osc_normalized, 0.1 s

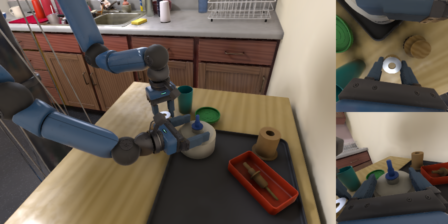R 646 91 91, 55 83 -10, 84 -55 0, 90. L 500 148 52, 3 0 -100, -62 -78 -2, 47. Base. Camera 820 -355 512, -41 69 -60, 88 47 -6

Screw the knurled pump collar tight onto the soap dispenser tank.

[0.000, 0.000, 0.000, 0.000, 0.000, 0.000, -0.91, 0.008, -0.007, 0.136, -0.011, -0.070, 0.009, 0.26, 0.000, 0.000, 0.000]
